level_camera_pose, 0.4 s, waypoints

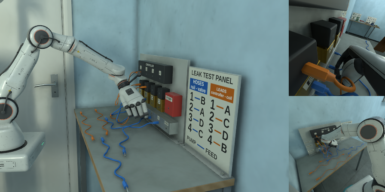R 9 390 1250, 35 93 13, 35 0 -94, 0, tips 23 56 155, 26 76 158, 9 61 96, -14 57 86, -30 57 78. Base. Camera 436, 0 21 98, 100 -2 0
R502598562535593513535500406000t500500500i500500500m500500500r500500500l500500500 B500500500

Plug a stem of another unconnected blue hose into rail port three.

R505597564538591515536500407000t505524484i506475483m500501493r500501495l499502495
